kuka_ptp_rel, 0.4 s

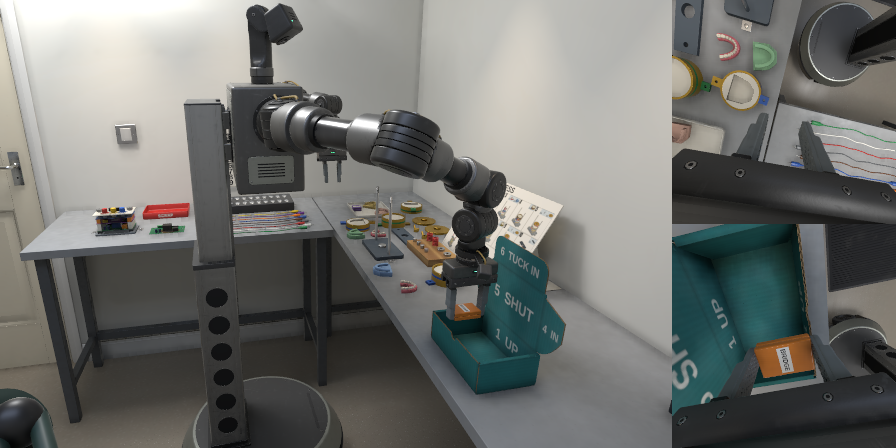R joints 97 69 -122 98 -64 -1 27, 426 -534 112, -1 0 -100, -100 -1 1, 64. L joints 104 73 -109 135 -74 4 62, 350 380 211, 0 -17 -99, -100 0 0, 40. Torso joints 813. Base. Camera -87 -1350 624, 24 92 -32, 97 -25 0

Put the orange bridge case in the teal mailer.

R: PTP_REL {A1 -8.76, A2 -5.24, A3 0.04, A4 -8.25, A5 8.18, A6 0.62, A7 -1.96}
R: GRIP(60.2)
L: PTP_REL {A1 -0.19, A2 0.01, A3 -0.10, A4 -0.67, A5 0.14, A6 0.08, A7 -0.67}
